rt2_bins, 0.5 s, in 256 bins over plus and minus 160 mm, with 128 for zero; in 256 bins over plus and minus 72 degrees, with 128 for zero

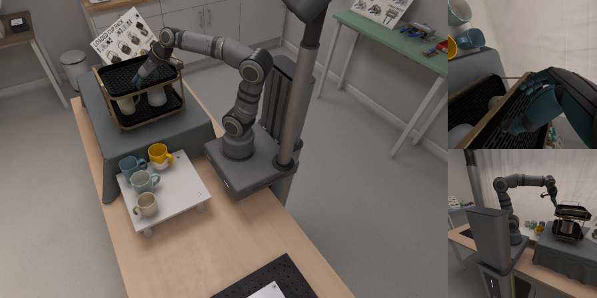R 314 -267 458, 2 -47 -88, 99 15 -6, 60, tips 13 3 104, 18 75 106, 3 75 105. Base. Camera 496 692 1095, -32 -59 -74, -88 48 -1

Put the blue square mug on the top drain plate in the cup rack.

0 155 166 127 134 134 108 13 128 119 128 128 136 128 128 137 128 128 128 128
